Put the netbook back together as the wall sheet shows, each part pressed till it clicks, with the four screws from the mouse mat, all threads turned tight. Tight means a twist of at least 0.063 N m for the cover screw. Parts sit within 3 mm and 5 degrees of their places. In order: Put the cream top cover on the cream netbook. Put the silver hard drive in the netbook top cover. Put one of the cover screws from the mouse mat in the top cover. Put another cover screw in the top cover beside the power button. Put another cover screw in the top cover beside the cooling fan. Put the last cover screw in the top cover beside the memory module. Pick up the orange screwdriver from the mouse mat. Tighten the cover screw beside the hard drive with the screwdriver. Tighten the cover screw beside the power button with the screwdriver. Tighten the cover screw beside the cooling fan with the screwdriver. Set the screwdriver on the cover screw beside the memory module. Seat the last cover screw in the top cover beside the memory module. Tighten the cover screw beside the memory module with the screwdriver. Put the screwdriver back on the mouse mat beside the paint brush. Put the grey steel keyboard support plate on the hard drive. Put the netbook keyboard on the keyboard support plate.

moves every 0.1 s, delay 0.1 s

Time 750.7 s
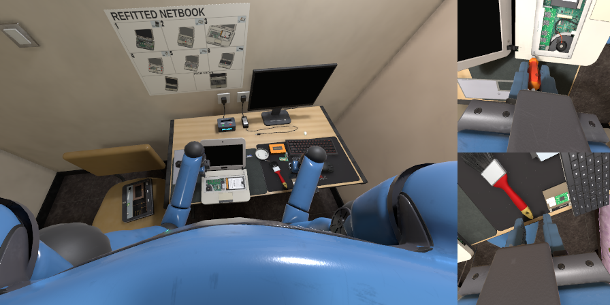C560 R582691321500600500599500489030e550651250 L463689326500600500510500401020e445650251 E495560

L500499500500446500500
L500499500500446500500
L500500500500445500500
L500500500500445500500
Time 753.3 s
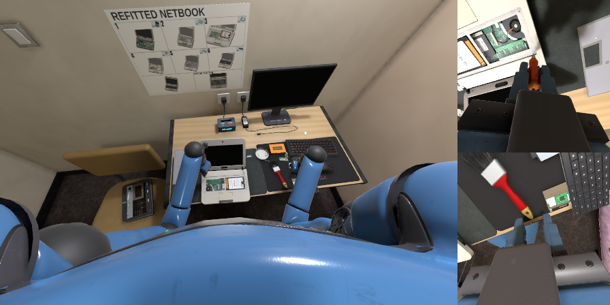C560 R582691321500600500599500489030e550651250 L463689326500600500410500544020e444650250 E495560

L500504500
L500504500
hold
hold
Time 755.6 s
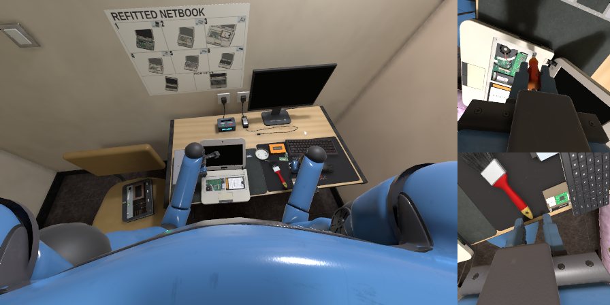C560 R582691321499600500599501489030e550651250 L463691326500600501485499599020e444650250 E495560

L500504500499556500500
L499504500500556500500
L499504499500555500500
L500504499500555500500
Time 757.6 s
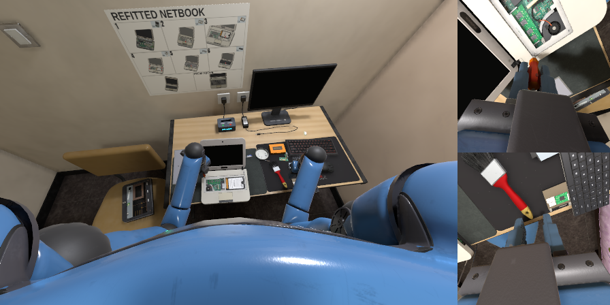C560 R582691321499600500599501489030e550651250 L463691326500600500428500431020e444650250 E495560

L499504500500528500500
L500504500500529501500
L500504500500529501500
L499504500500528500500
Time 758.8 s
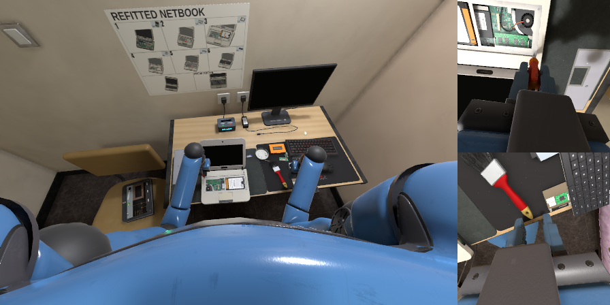C560 R582691321499600500599501489030e550651250 L463690326500600500400500503020e444650250 E495560

hold
hold
hold
R487500500500506503503 L500494500
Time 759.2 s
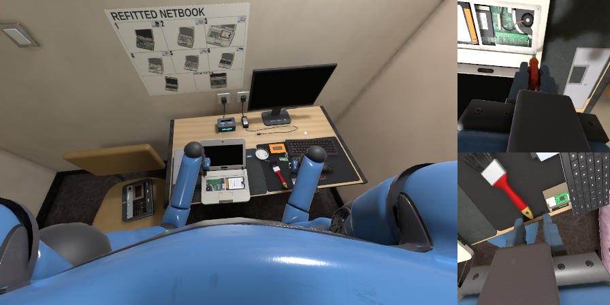C560 R582691321500600500599500489030e550651250 L463689326500600500400500503020e444650250 E495560

R473500500499513507500 L501489500500498499500
R461499499498519511500 L506488497501491494500
R451499498498523514500 L511490494501483489500
R447498497496525515500 L515494493501477487500
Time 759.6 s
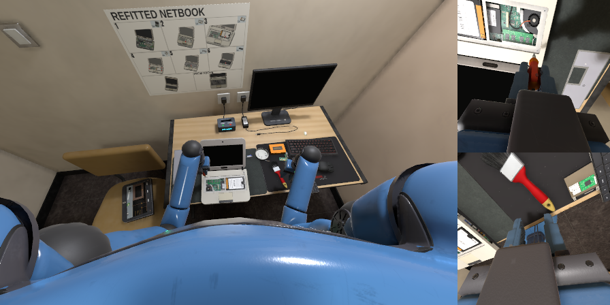C560 R568691321487599500594512467033e549651248 L465685325506600502400506493020e444650250 E495560

R446497498494525515500 L517497493499474486500
R447497498493524516500 L519500495496473485500
R448497498491524516500 L521503497494472485500
R448497498489523516500 L522504497491472485500
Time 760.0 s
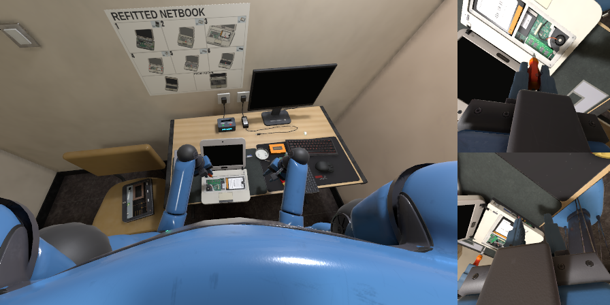C560 R545690320465594500571526434033e549651244 L473684323526596505415525455020e443651245 E495560

R448496498488523515500 L521503496490472485500
R450495497486523515500 L520503495488473485500
R451494497484522515500 L520503495487473485500
R452494497483521514500 L520503496485473486500
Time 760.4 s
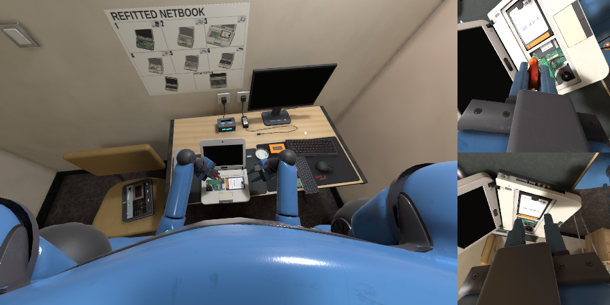C560 R523688319445584497537522410033e549651242 L482686321546589504448530420020e442651242 E495560

R455494498482520513500 L520504495483474486500
R465495498485516511500 L520503496482475486500
R476496499490511508500 L519502496482476487500
R488498499495506504500 L515501497485481490500
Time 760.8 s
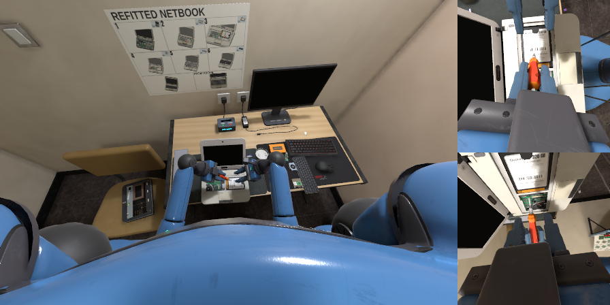C560 R505686318431572495510503401033e550651241 L491687319562579504490513401020e442651239 E495560

R497499500 L511500498490487493500
L505500498495494496500
L501500499
hold
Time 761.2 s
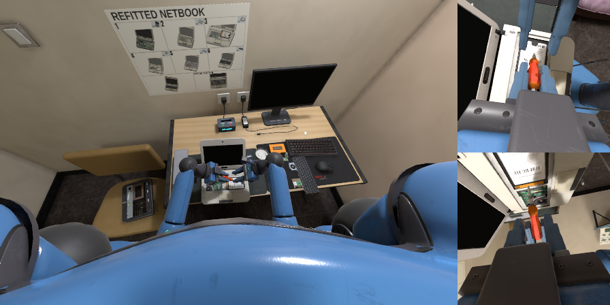C560 R503686318429571496506500400033e550651241 L495688318568573504506500400020e441651237 E495560

hold
R492507500 L500500500
R485513499
R485514499
R488512499499500500500
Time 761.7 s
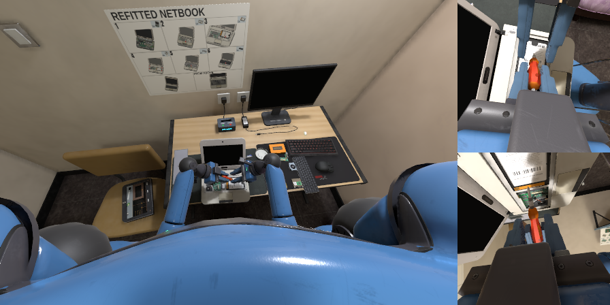C560 R500689318430571496506500400033e550651241 L495688318568573504506500400020e441651237 E495560

R493506499
hold
hold
R500500500501500500467
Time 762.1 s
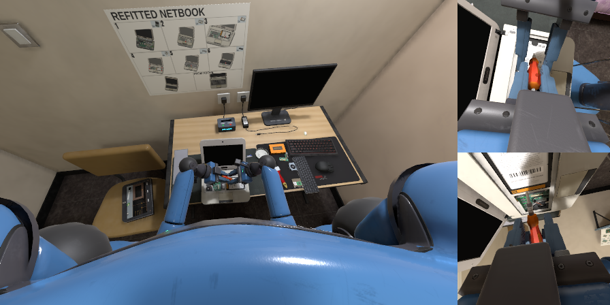C560 R497692318430571495507499400033e550651242 L495688318568573504506500400020e441651237 E495560

R500500500
hold
hold
hold
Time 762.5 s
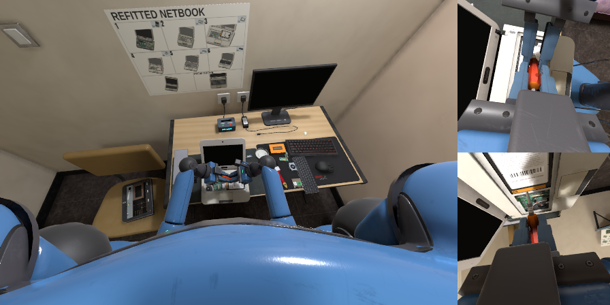C560 R497692318430571495507500400016e550651241 L495688318568573504506500400020e441651237 E495560

hold
hold
hold
L500500500500500500514
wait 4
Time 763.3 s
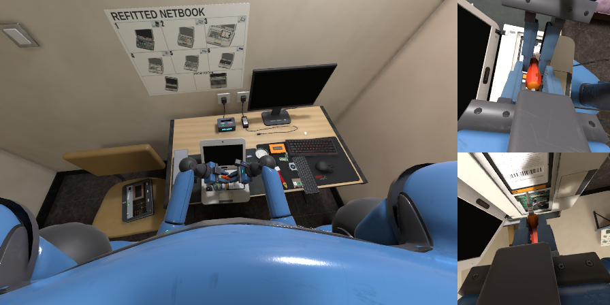C560 R497692318430571495507500400016e550651241 L495688318568573504506500400034e441651237 E495560

hold
R502502500 L495494499500500500540
R505504500 L488488500500499500540
R507506500 L480485502498497501540
R509507501501498500500 L473486505495494503532
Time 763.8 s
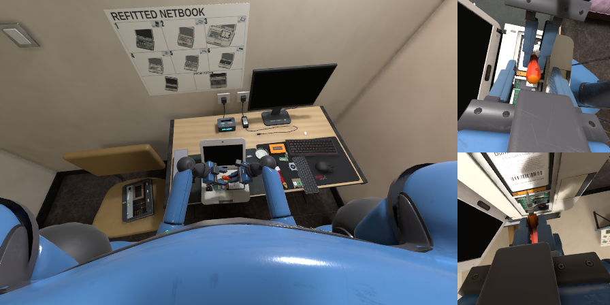C560 R498693318430571495507500400016e550651241 L493685318568573505507500400062e441651236 E495560

R517505503508491496500 L462498515489486507500
R525500505516484492500 L453510525482478511500
R529499506519478490500 L450516529480473513500
R532501506520475489500 L450516530481472514500
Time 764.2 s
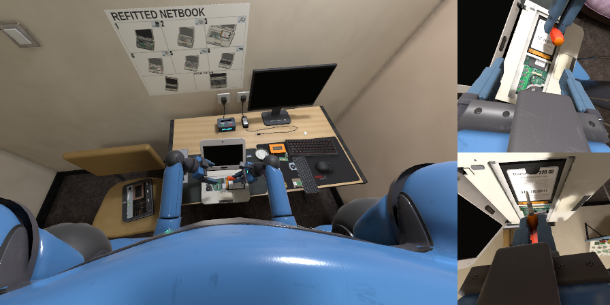C560 R505695319434575496520512403016e550651242 L477684324559580505528486405094e442651243 E495560

R535504506520474488500 L449517531483472514500
R537507505518474486500 L449517532485472514500
R538507506516473486500 L450518534486472514500
R538507506515471486500 L451519537488472514500
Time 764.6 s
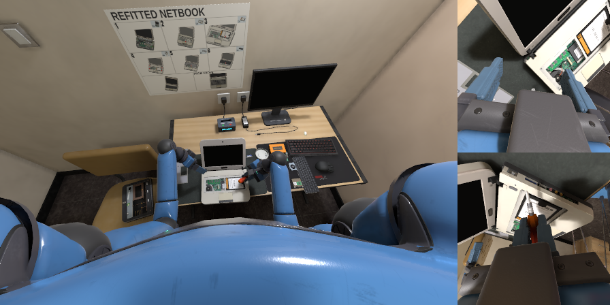C560 R520696322450587497558531425016e549651243 L455691338540591504567473431094e440649257 E495560

R539507506513471486500 L454520539490471515500
R539505506511471486500 L458520540491469515500
R539505506509470485500 L461521542493468515500
R540506505508470485500 L464521541495469515500
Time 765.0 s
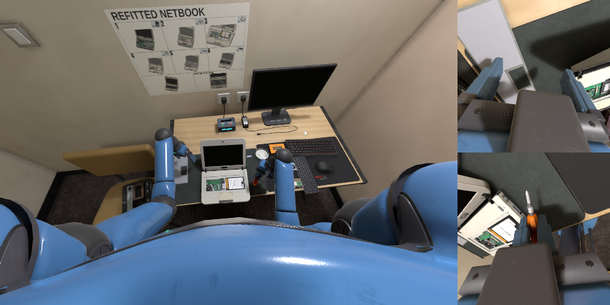C560 R537699324470595498589527464016e549651246 L435700354520598501594481472094e436644275 E495560

R540508505506469485500 L471517532498475513500
R538511505504470486500 L480512522500482509500
R530517504503476489500 L490507512500490505500
R521521502502484492500
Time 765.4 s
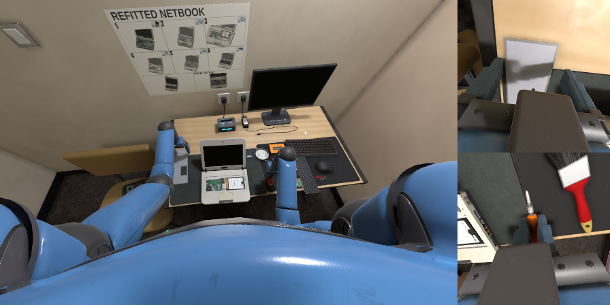C560 R554703326492600498599508510016e549651248 L422708368502600500599498510094e434635291 E495560

R511521501501492495500 L500499500501500501500
R503518500
R500511500
R500505500
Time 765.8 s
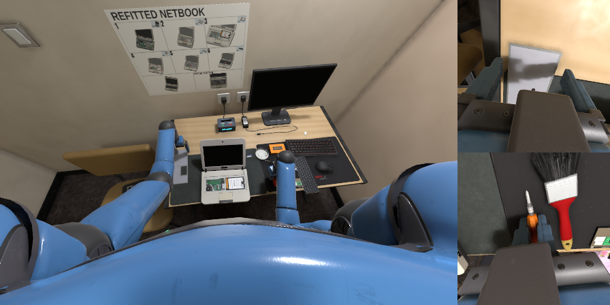C560 R560712327500600499597501525016e549651249 L421708370500600500599500513094e433634292 E495560

R500502500
hold
hold
R500500500500500500513 L500500500
hold
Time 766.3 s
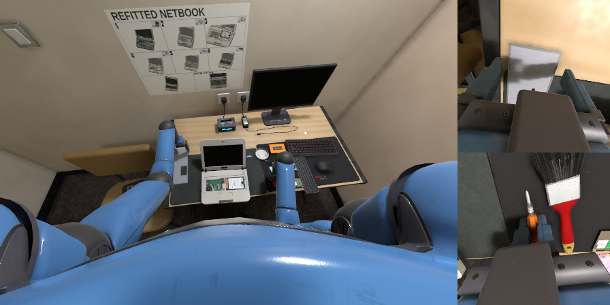C560 R560713327500600499597501525016e549651249 L421708370500600500599500512094e434634292 E495560

hold
hold
hold
hold
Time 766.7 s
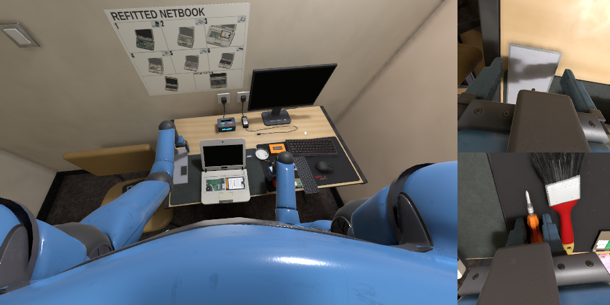C560 R560713327500600499597501525029e549651249 L421708370500600500599500512094e434634292 E495560

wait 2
L500507499
L500515499
L500515500
L500510500
